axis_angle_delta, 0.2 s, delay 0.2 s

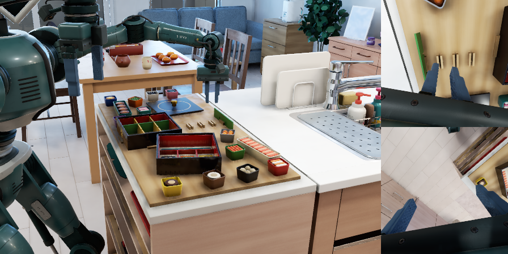R 392 -273 359, 0 0 -100, 0 100 0, 110. L 559 398 122, -1 -1 -100, -98 -22 1, 22. Base. Camera 750 -1057 590, -17 92 -37, 98 18 0

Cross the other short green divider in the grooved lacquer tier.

right position: 0.0 0.0 0.0; rotation: 0.68 0.73 -0.03 0.1
left position: 5.2 2.5 0.1; rotation: 0.03 -0.01 1.00 17.7
base: 0.0 0.0 0.0
